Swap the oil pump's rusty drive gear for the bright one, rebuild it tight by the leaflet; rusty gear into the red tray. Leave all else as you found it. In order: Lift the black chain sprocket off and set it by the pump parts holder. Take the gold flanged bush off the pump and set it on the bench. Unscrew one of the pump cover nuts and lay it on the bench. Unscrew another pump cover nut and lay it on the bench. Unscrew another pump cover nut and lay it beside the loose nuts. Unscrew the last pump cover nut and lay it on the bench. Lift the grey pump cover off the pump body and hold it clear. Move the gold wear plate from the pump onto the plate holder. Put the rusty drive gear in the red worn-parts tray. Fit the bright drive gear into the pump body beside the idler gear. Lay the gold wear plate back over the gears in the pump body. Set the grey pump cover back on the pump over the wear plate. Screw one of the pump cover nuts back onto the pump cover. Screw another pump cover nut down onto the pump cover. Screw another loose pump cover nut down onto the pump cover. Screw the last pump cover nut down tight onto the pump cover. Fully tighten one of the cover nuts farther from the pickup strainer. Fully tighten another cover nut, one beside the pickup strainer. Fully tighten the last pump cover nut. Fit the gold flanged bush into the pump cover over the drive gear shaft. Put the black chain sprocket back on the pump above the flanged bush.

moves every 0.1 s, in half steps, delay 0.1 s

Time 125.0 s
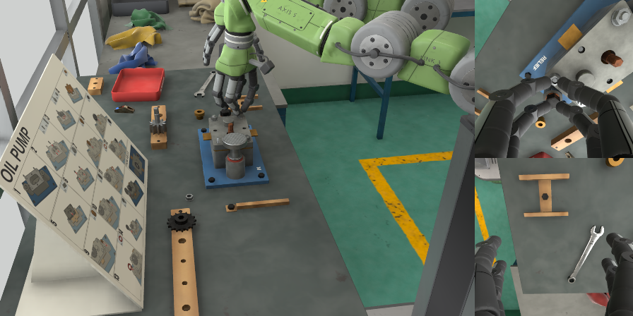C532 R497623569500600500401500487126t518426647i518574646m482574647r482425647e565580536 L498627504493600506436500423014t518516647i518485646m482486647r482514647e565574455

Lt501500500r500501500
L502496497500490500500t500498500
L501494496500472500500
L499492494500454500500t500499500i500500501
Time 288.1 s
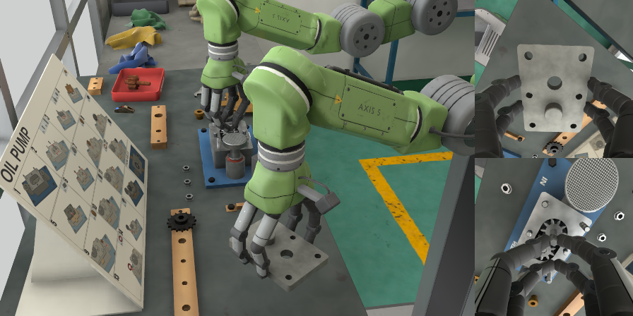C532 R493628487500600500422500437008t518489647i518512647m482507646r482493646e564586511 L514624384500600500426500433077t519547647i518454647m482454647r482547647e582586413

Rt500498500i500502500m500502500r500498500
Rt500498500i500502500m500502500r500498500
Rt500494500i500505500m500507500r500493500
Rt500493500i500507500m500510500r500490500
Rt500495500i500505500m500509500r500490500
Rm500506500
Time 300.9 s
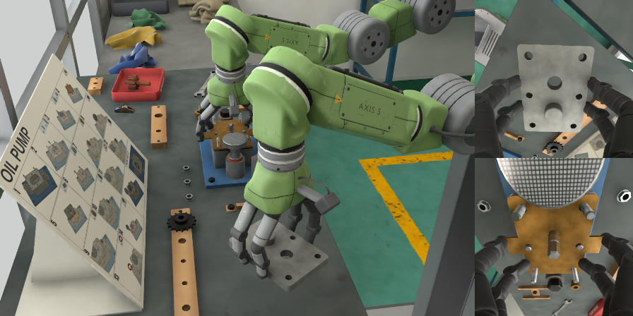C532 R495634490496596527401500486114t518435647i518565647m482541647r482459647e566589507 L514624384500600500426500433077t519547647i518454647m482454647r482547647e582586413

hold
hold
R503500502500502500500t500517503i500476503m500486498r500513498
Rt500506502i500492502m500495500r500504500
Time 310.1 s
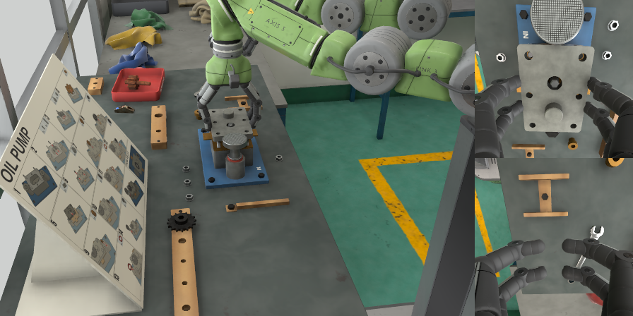C532 R497623569500600500401500487018t518483631i518517630m482517630r482483630e564584537 L496628488500600498401500486077t519547647i518454647m482454647r482547647e562580450

L504508498
L504508498
L502508497
L502506497
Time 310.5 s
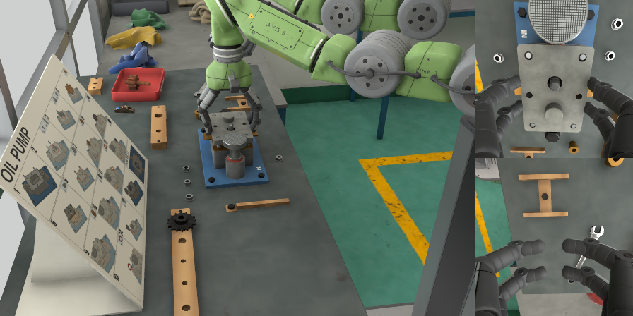C532 R497623569500600500401500487018t518483631i518517630m482517630r482483630e564584537 L496630488500600498401500487077t519547647i518454647m482454647r482547647e562581450

L504506498
L504508498
L504508498
hold
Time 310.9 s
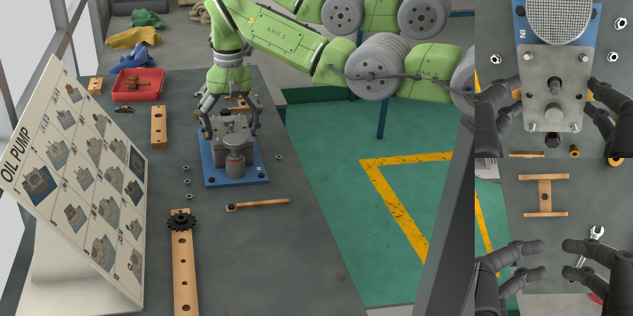C532 R497623569500600500401500487018t518483631i518517630m482517630r482483630e564584537 L496633488500600499401500486078t519547647i518454647m482454647r482547647e562582450

hold
L501502498t500479498i500531494m500536493r500460494
Lt500491500i500514499m500516499r500483500
Lt500501500i500500501m500500501r500501500
Lt500501500i500499500m500499500r500501500
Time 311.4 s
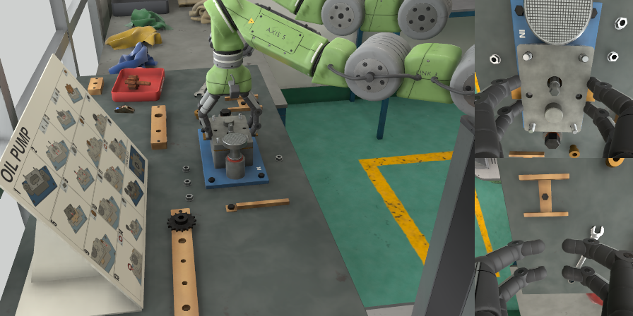C532 R497623569500600500401500487018t518483631i518517630m482517630r482483630e564584537 L496633488500600499401500487079t519548647i518453647m482453647r482547647e562583450

Lt500502500i500499500m500499500r500502500
L504502498t500502500i500498500m500499500r500501500
Lt500504500i500496500m500496500r500504500
Lt500509500i500489500m500489500r500511500
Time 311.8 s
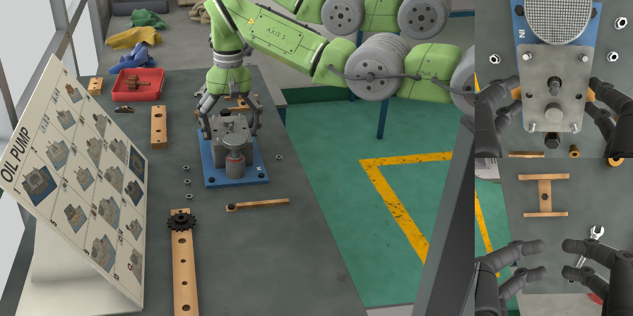C532 R497623569500600500401500487018t518483631i518517630m482517630r482483630e564584537 L496633488500600499401500486084t519551647i518451647m482450647r482550647e562583450

Li500487499m500491499r500512499
Li500487499r500511499
Lr500505499
Li500500499m500499500r500499500
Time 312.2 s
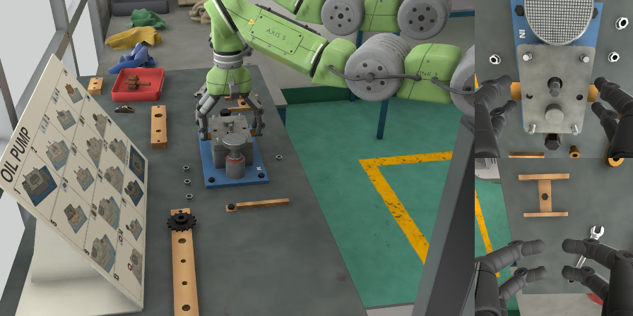C532 R497623569500600500401500487018t518483631i518517630m482517630r482483630e564584537 L496633488500600499401500486106t519559647i518437646m482441646r482562646e562583450

Li500503500
L502496497i500504500r500497500
L502490497
L503482499
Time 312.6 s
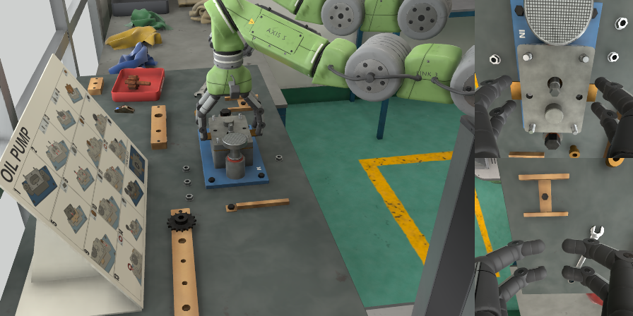C532 R497623569500600500401500487018t518483631i518517630m482517630r482483630e564584537 L496633488500600499401500486103t519559647i518440646m482441646r482560646e562583450

L503472499
L504462498503502499500
L502454497
L502456497
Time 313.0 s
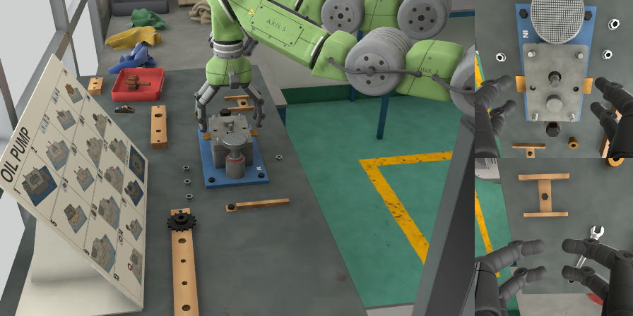C532 R497623569500600500401500487018t518483631i518517630m482517630r482483630e564584537 L496625488500600500401500487102t519559647i518441646m482441646r482559646e562579450

L502460497
L504472498
hold
hold
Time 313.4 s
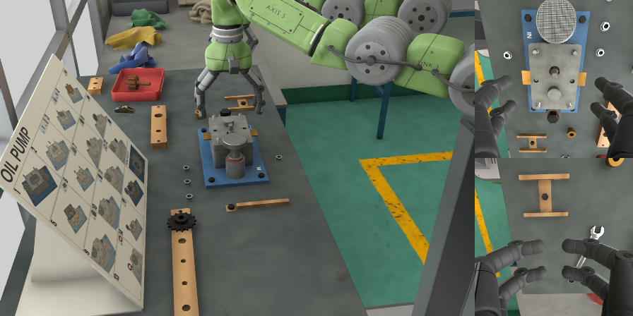C532 R497623569500600500401500487018t518483631i518517630m482517630r482483630e564584537 L496620488500600500401500487102t519559647i518441646m482441646r482559646e561575450

hold
L496500495500490500500t500497499i500506500m500505500r500495500
L487500491500476500500t500491499i500511500m500510500r500489500
L476500486500458500500t500490499i500513500m500512500r500487500
L466502479502442501500t500491500i500513500m500512500r500487500
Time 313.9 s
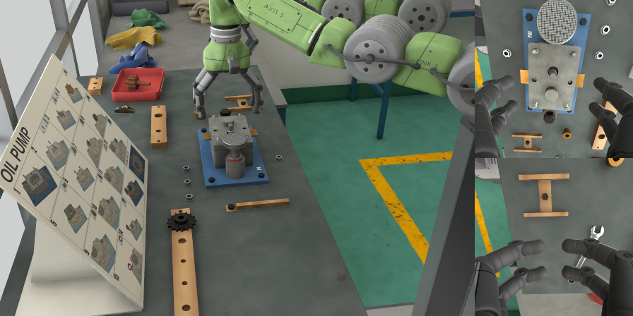C532 R497623569500600500401500487018t518483631i518517630m482517630r482483630e564584537 L494620487500600500403500476090t519554646i518447646m482447646r482553646e559573450

L456502472502426501500t500494500i500513500m500512500r500487500
L448502470500414500500t500495500i500513500m500512500r500487500
L444502469499410502500t500495500i500512500m500512500r500488500
L445502470501410503500t500493500i500512500m500512500r500488500
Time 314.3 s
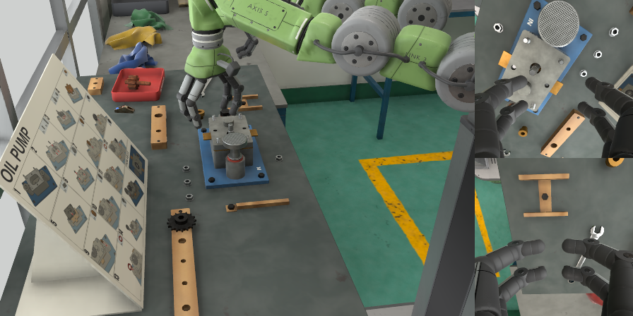C532 R497623569500600500401500487018t518483631i518517630m482517630r482483630e564584537 L485620482501600500425501433069t519546646i518461646m482459646r482539646e554570449

Re497498501 L448502470501410503500t500491500i500512500m500512500r500488500e458490494
L448506470501414503500t500488500i500511500m500512500r500488500
L457520474501428503500t500488500i500511500m500512500r500488500
L466536479501442503500t500488500i500504500m500510500r500495500
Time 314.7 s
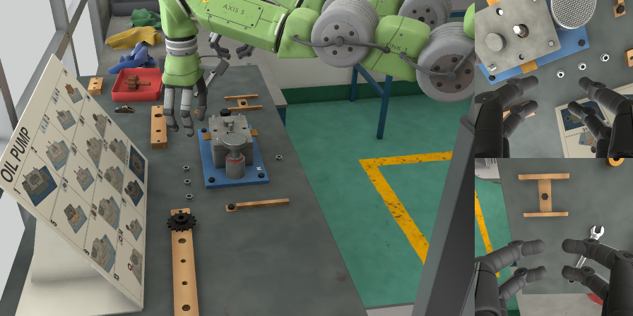C532 R497623569500600500401500487018t518483631i518517630m482517630r482483630e564583537 L471622476500600500488500401042t519534646i518476646m482474647r482524646e543565448

L480558487500462500500t500489500i500504500m500505500r500495500
L491570492502480501500t500489500i500503500m500503500
L498570496501492503500t500495499i500511497m500510497r500488497
L504560498t500499500i500501500m500501500r500499500
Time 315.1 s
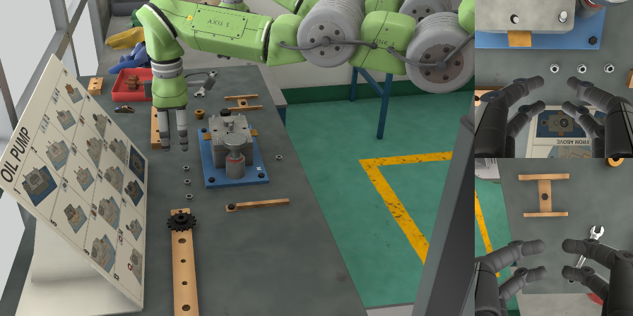C532 R497623569500600500401500487018t518483631i518517630m482517630r482483630e564583537 L467635473501600500514500401023t519520646i518481646m482482647r482518646e540568448

L506534499t500499500i500501500m500502500r500498500
Lt500489497i500511496m500512496r500489496
Lt500499501i500499501m500498501r500503501
Lt500498499i500504499m500503499r500498499
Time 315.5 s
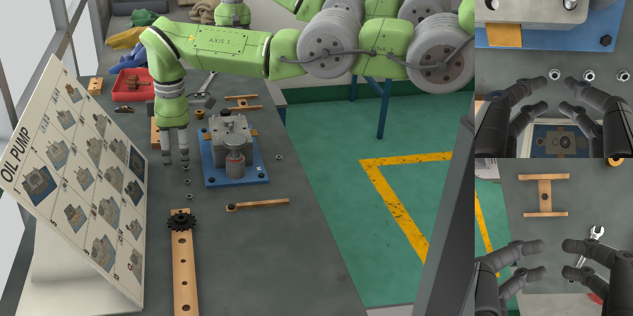C532 R497623569500600500401500487018t518483631i518517630m482517630r482483630e564583537 L467641473500600500514500401010t519514645i518489644m482490644r482510644e540571448

Lt500504502i500493503m500491503r500509503
L503504499
L503508499m500495501
L504514498
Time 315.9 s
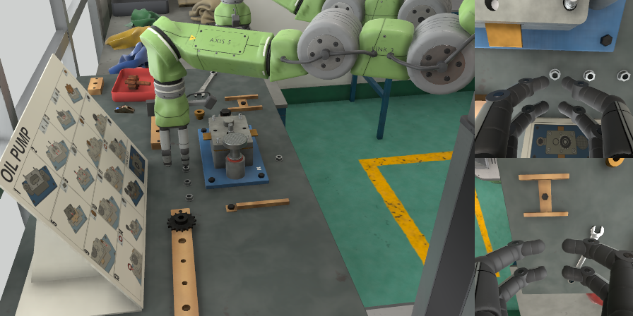C532 R497623569500600500401500487018t518483631i518517630m482517630r482483630e564583537 L467642474500600500513500401016t519517646i518485646m482485646r482515646e540571448

L504518498
L504518498i500499500
L503512499
L504508498
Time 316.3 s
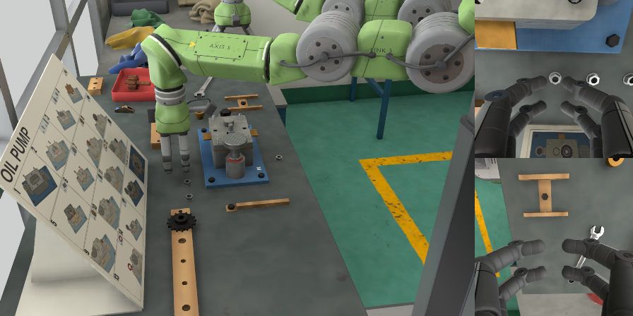C532 R497623569500600500401500487018t518483631i518517630m482517630r482483630e564583537 L467645474500600500513500401018t519517647i518483647m482483646r482517647e540572448

hold
hold
Lt500497500i500503500m500502500r500497500
Lt500495500i500505500m500505500r500494500
Lt500495500i500505500
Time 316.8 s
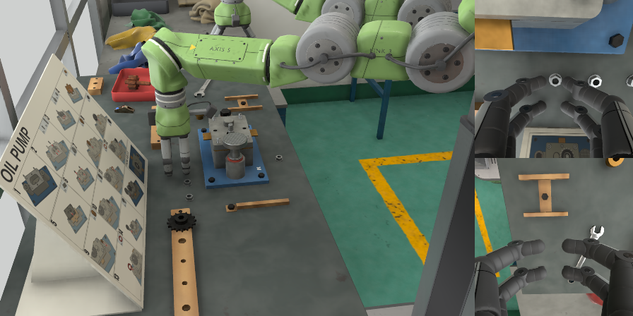C532 R497623569500600500401500487018t518483631i518517630m482517630r482483630e564583537 L467647474500600500513500401018t519517647i518483647m482483646r482517647e540573448

Lt500495500i500505500m500505500r500494500
Lt500495500i500505500m500505500r500494500
Lt500500499i500501500m500505500r500494500
Lt500500499i500500499m500505500r500494499
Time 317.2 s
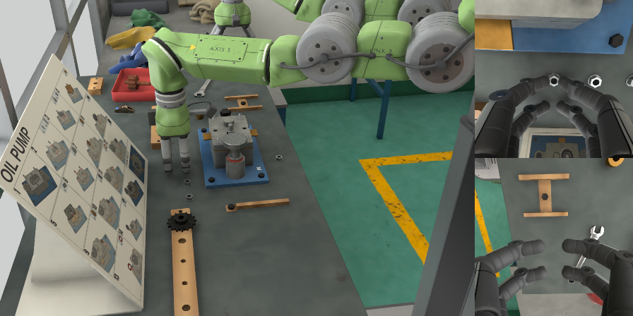C532 R497623569500600500401500487018t518483631i518517630m482517630r482483630e564583537 L467647474500600500513500401009t519512647i518487647m482489647r482509647e540573448

Lm500505500
Li500503499m500501500r500498499
Lt500492497i500513495m500510495r500490495
Lt500486494i500522491m500519490r500480490
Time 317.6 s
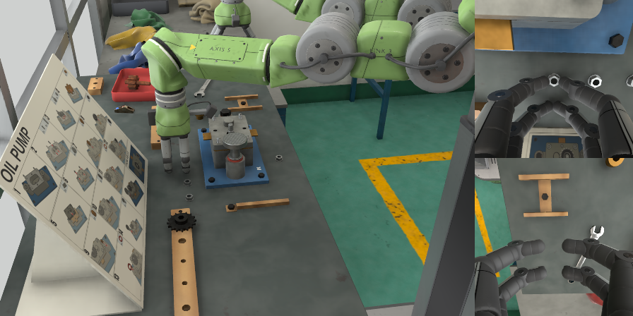C532 R497623569500600500401500487018t518483631i518517630m482517630r482483630e564583537 L467647474500600500513500401010t519513647i518487647m482492647r482506647e540573448

Lt500481491i500527486m500524485r500475485
Lt500487494i500518492m500518490r500481490
Li500516492r500481490
Lt500489495m500519490r500480489
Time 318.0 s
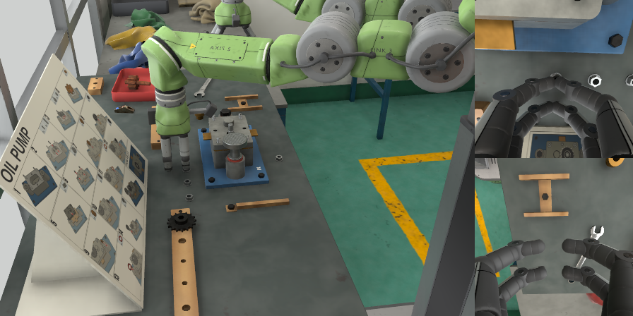C532 R497623569500600500401500487018t518483631i518517630m482517630r482483630e564583537 L467646474500600500513500401000t519508645i518494644m482494646r482504646e540572448

Lt500488494i500518490m500521488r500479487
Lt500487494i500519490m500522488r500478487
L504502498t500486493i500520489m500523487r500477486
L504496498
L504488498500498500500
L502468497500492500500
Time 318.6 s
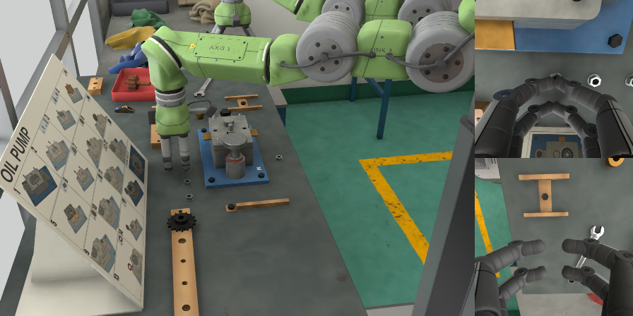C532 R497623569500600500401500487018t518483631i518517630m482517630r482483630e564583537 L467646474500600500513500401000t519508645i518494645m482494646r482504645e540572448

L503448495502484501500
R504498498 L506426494500476500500
L508414496500466500500
L514418505500458500500
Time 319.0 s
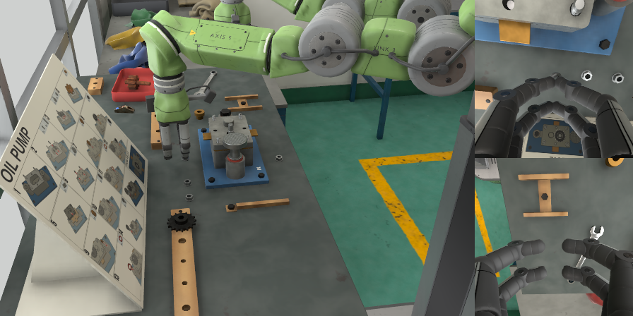C532 R497623569500600500401500487018t518483631i518517630m482517630r482483630e564583537 L467634473500600500527500404000t519508645i518494645m482494646r482504645e541566447

L524432518501450498500
L536454539501440498500
L545472555499432497500
L554488566499430497500
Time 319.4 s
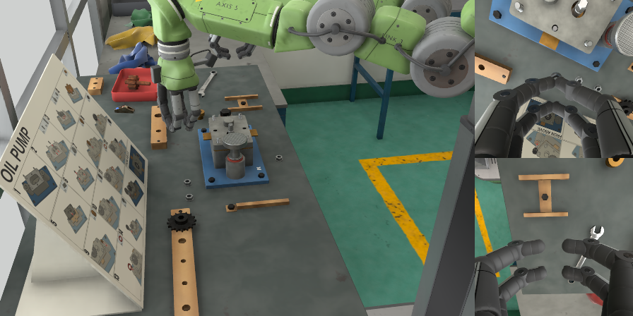C532 R497623569500600500401500487018t518483631i518517630m482517630r482483630e564583537 L473622479499600501562501422000t519508645i518494645m482494646r482504645e546559450

L555498569500432500500
L548508557500440500500
L537512542501454498500
L522516525501472498500
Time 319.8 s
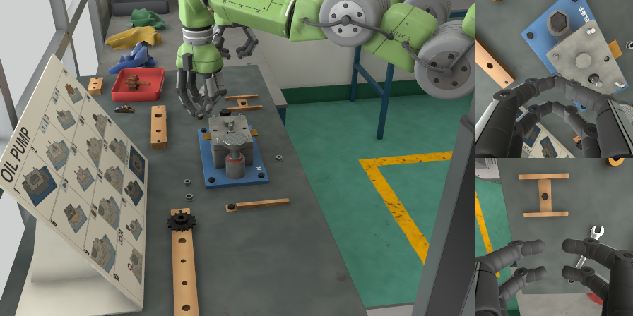C532 R497623569500600500401500487018t518483631i518517630m482517630r482483630e564583537 L483622492499600500591500458000t519508645i518494645m482494646r482504645e551560455

L512518511500488500500
hold
hold
L503498499503500499500
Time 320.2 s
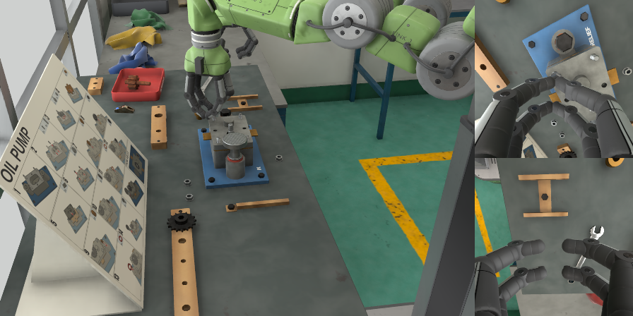C532 R497623569500600500401500487018t518483631i518517630m482517630r482483630e564583537 L485625495500600499594500466000t519508645i518494645m482494646r482504645e552562456

hold
L504498498500500500500
L502498497
Le497506501
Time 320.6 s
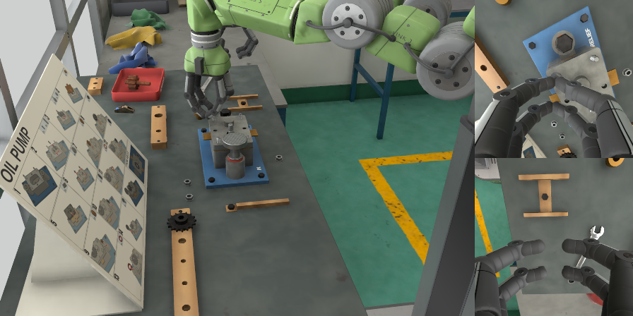C532 R497623569500600500401500487018t518483631i518517630m482517630r482483630e564583537 L485625495500600500594500466000t519508645i518494645m482494646r482504645e552561456

L501500496
L502502497
L502502497
L504504498
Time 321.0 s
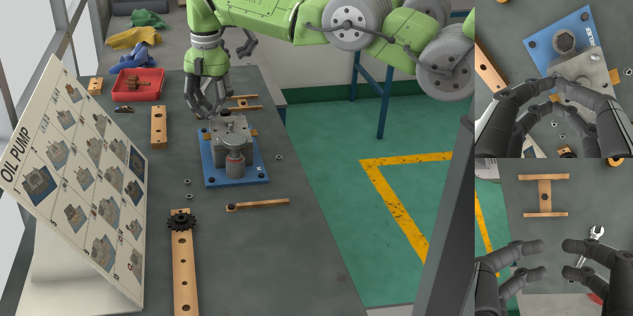C532 R497623569500600500401500487018t518483631i518517630m482517630r482483630e564584537 L484625495500600500594500466000t519508645i518494645m482494646r482504645e552562456

L504504498
L504506498
L503506499
L501506498
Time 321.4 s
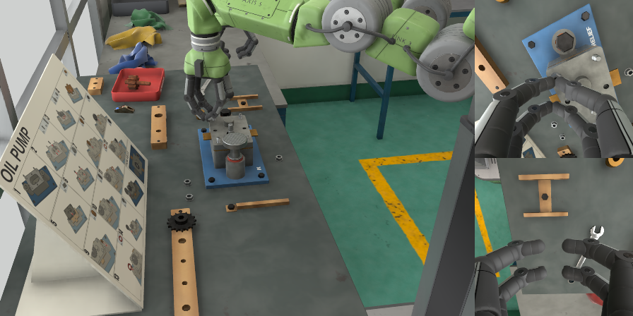C532 R497623569500600500401500487018t518483631i518517630m482517630r482483630e564584537 L485626495500600500594500466000t519508645i518494645m482494646r482504645e552563456

L502504497
hold
L504500498
hold
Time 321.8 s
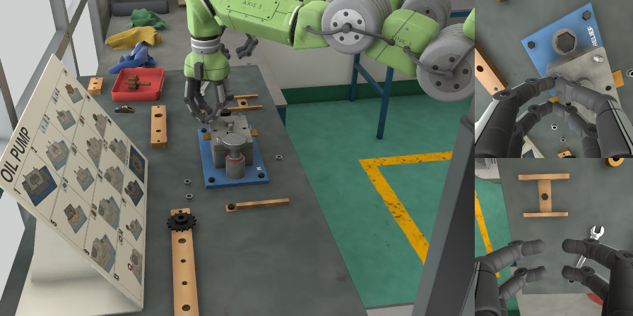C532 R497623569500600500401500487018t518483631i518517630m482517630r482483630e564584537 L484628495500600500594500466000t519508645i518494645m482494646r482504645e552564456

hold
L496500502500548500500t500483491i500525485m500527483r500473483
L490500508499596502500t500482490i500525484m500528482r500472481
L489500512499618502500i500526484
L493500514500620500500
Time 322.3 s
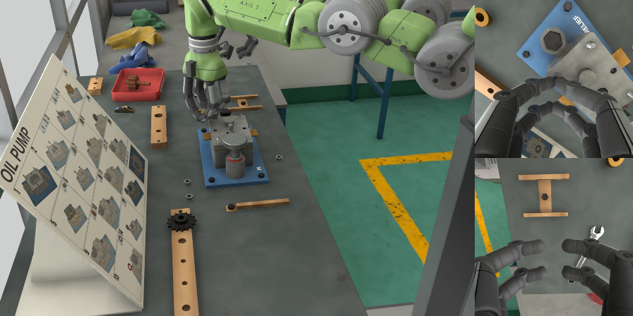C532 R497623569500600500401500487018t518483631i518517630m482517630r482483630e564584537 L483628496500600500570500429000t519508645i518494645m482494645r482504645e550565457

L497500515500620500500
L500500517500620500500
L504500515500620500500
L507498514502618501500
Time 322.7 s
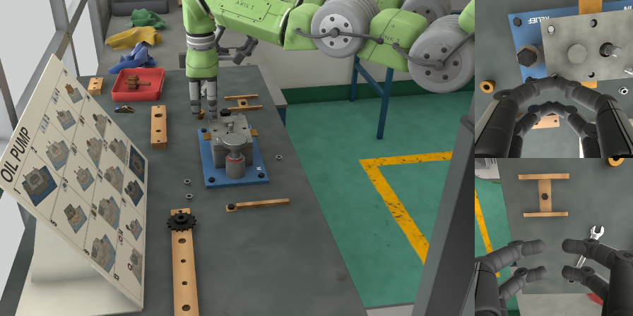C532 R497623569500600500401500487018t518483631i518517630m482517630r482483630e564584537 L482628501501600500479500402000t519508645i518494645m482494645r482504645e548567460

L513498513501618503500
L515498510501612503500r500472482
L509498504500570500500t500487493i500519489m500521488r500480488
L502496497500516500500t500497499i500505498m500506497r500495497
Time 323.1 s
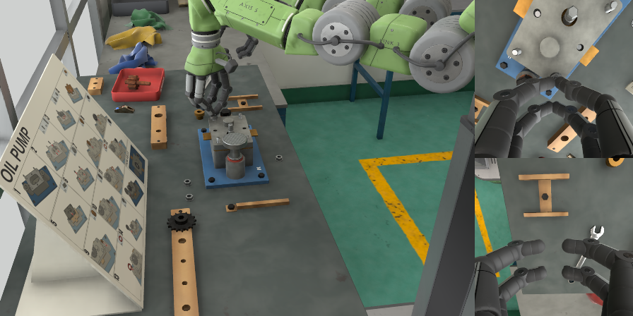C532 R497623569500600500401500487018t518483631i518517630m482517630r482483630e564584537 L484628503500600500421500439000t519508645i518494645m482494645r482504645e549571461

L495496489500452500500t500503501i500495501m500496501r500507501
L490496483500406500500t500505502i500494502m500494501r500508501
L492496480502384501500i500494502m500495501
L497498479502382501500
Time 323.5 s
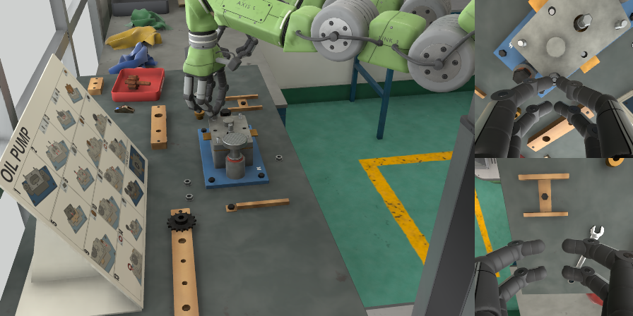C532 R497623569500600500401500487018t518483631i518517630m482517630r482483630e564584537 L482627502500600500452500412005t519511646i518490646m482490646r482510646e548569461

L503498481500382500500i500499500
L505498482500382500500
L510498482500380500500
L512498482500380500500t500496500i500503500m500503500r500498500
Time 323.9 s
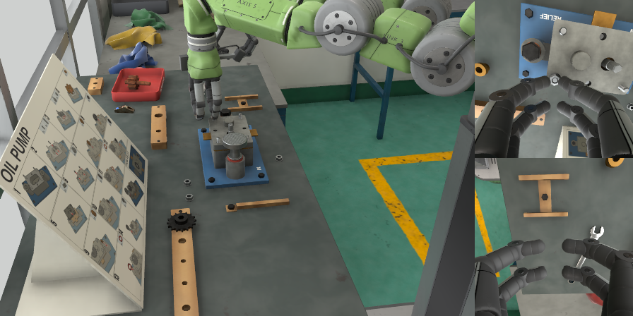C532 R497623569500600500401500487018t518483631i518517630m482517630r482483630e564584537 L482627498500600500536500407009t519513647i518488646m482488647r482512646e549565458

L516498484500382500500t500494500i500505500m500505500r500495500
L516502487500390500500
L510500492500430500500t500494500i500505500m500505500r500495500
L507502497500474500500t500498500i500503500m500502500
